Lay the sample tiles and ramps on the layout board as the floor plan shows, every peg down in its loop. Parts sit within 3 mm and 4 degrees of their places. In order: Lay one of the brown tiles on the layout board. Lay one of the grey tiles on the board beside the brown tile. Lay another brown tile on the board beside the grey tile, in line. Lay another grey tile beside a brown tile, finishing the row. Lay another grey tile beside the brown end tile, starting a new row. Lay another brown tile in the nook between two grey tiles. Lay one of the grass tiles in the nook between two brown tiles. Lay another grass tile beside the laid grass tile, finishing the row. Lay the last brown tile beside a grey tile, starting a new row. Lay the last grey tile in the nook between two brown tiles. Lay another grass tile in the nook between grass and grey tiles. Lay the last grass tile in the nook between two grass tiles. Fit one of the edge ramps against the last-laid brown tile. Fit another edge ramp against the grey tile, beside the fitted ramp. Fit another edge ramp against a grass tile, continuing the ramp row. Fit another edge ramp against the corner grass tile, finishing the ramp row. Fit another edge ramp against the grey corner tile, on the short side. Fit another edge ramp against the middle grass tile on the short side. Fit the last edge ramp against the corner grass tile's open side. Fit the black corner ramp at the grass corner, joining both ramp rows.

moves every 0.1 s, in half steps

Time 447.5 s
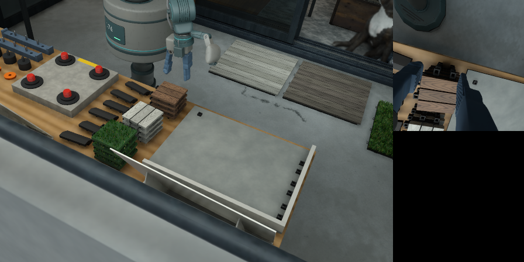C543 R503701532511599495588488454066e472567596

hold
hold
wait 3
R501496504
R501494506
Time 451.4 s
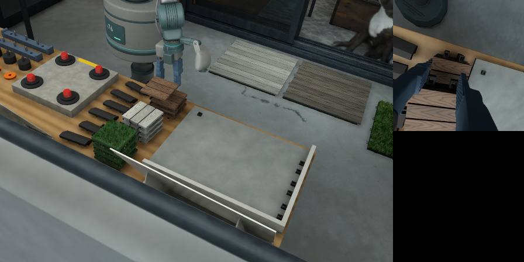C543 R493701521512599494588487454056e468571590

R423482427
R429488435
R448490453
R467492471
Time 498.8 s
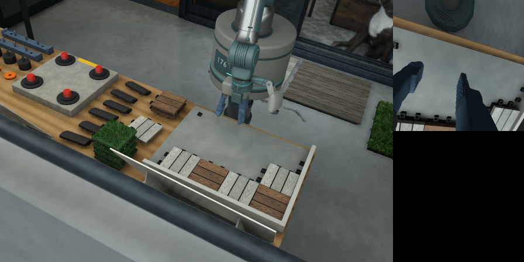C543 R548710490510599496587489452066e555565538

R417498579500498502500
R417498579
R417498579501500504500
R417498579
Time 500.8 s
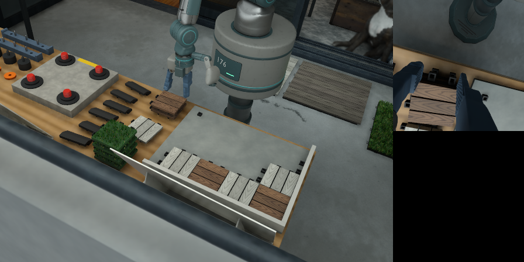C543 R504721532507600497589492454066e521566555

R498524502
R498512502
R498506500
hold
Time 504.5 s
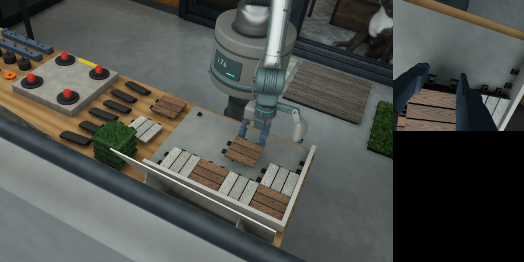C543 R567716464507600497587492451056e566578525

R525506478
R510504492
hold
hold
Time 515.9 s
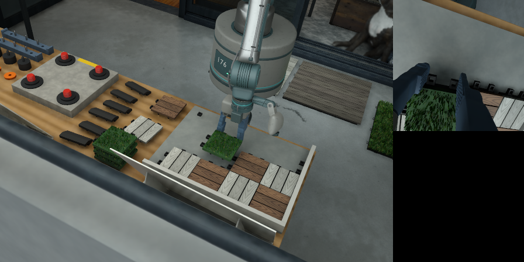C543 R549717473507600497587492452056e555575528

hold
hold
hold
R502506500
R503514496
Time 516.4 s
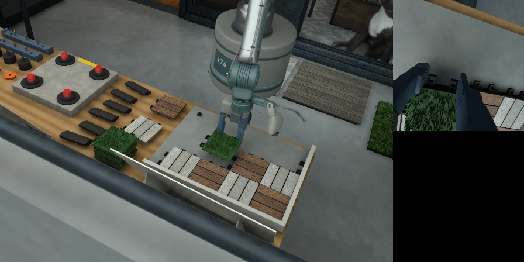C543 R549717472507600496587492452056e555576528

R504526491
R504530491
R503526495498500500500
R500514500
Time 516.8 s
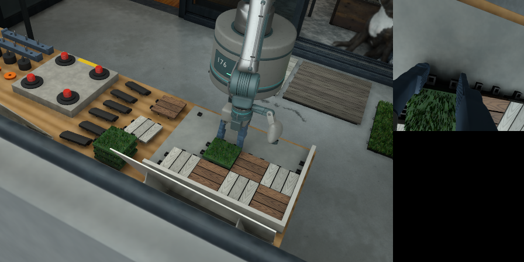C543 R549723470507600497587492452056e555581524

R500508502
R500506502500502500511
hold
R499498504500500500500
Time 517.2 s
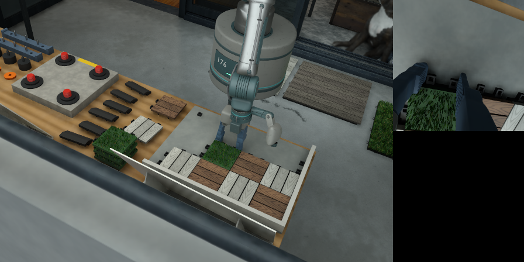C543 R549726470507600496587492451066e555582523

hold
R500498502
hold
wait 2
R503484505
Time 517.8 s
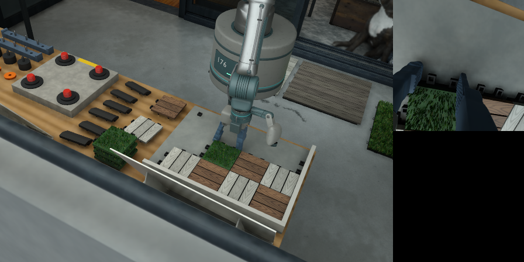C543 R549726470507600496587492451067e555582523

R505468507
R491446506
R469434504
R436438501
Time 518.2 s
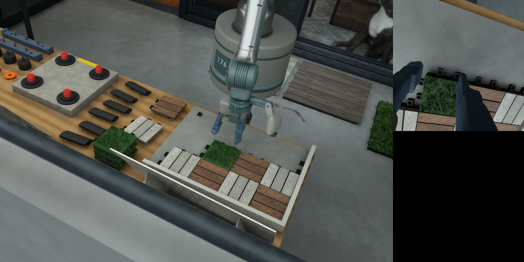C543 R545715471507600496587492451067e554576528

R412450501
R396464499
R392474499
R392482499
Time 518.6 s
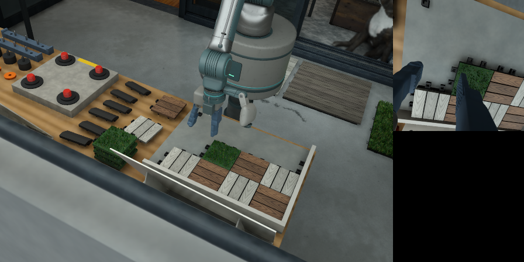C543 R524708470508600496587492451067e544574532

R390484500
R390486500
R390486500
R390486498
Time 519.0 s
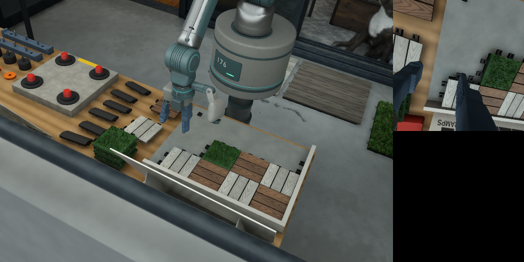C543 R500706470508600497587492451067e532578534

R390486498
R390486500
R390488500
R396488499
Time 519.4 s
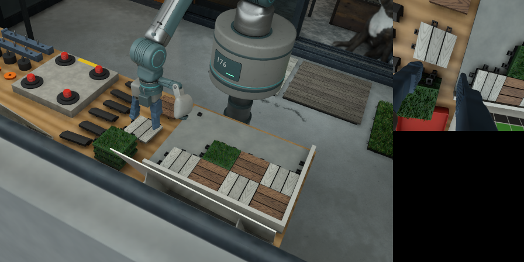C543 R477703469508600497587492451067e521585535

R410490500
R438498502
R465508501
R487508502
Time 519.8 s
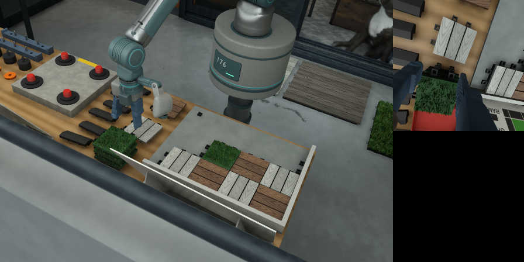C543 R465704469507600497587492451067e513592535

hold
hold
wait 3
R502496500
hold
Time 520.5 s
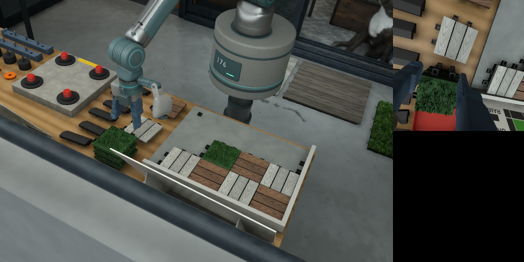C543 R465704469507600497587492451067e513593535

hold
R502498502
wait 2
R502508502
R502520502
R502536502498502500500
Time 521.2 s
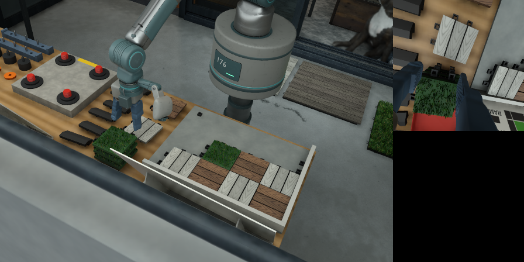C543 R465706469507600497587492451067e513594535

R500544502
R499538504
R498524502
R498510502
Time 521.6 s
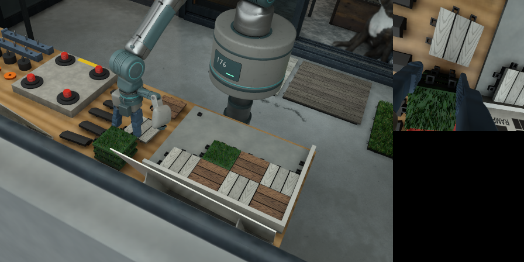C543 R465714469507600496587492451067e511598533

R497506504
hold
R500498502
R502496502500500500460
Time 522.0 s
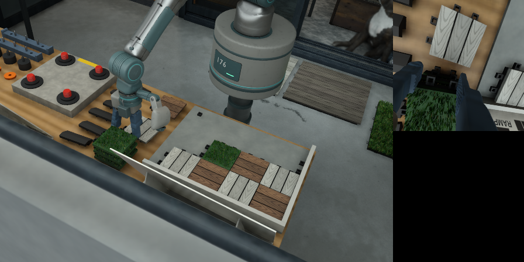C543 R464715469507600496587492451067e511599533

R502498502500500500460
R502498502500500500460
R502498502500500500460
R502496502500500500490
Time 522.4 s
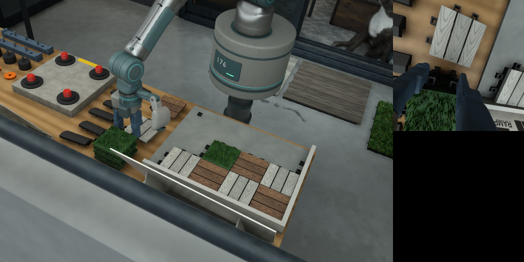C543 R464715469507600496586492450056e511599533

R502496502500500500490
R500496502500500500490
hold
R502498502
hold
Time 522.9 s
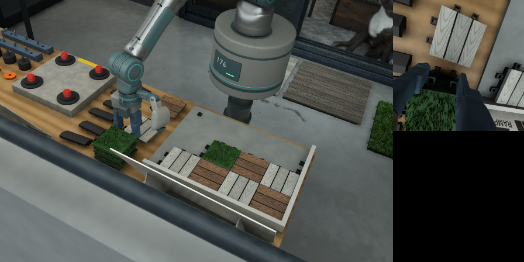C543 R464715469507600496586492450056e511600533

hold
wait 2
R502486502
R505474503
R525470507
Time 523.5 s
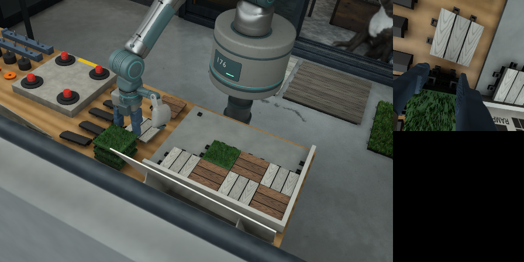C543 R465712469507600496586492450056e511598533

R550476514
R577484522
R599494526
R608500530
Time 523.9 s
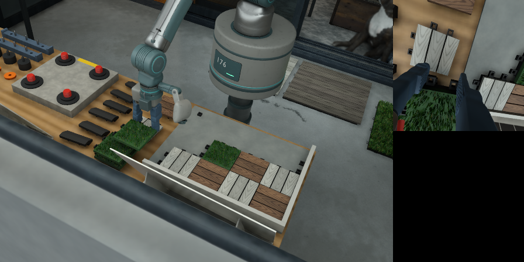C543 R482711473507600496587492451056e519587535

R610500530
R608500530500498498500
R608502530
R608502530
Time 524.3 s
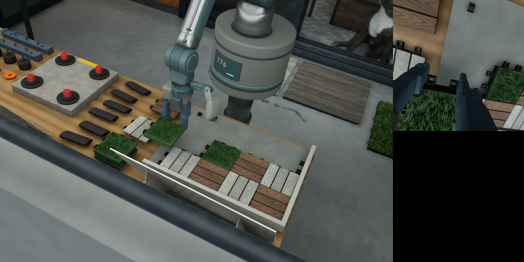C543 R505712479507600496587492451056e530577536

R606502530
R600506528
R587514526
R558522518
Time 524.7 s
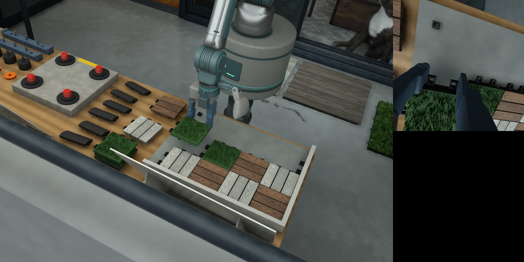C543 R525714484507600496587492451056e540572536

R526524511
R507514506
R502502502498498500500
hold
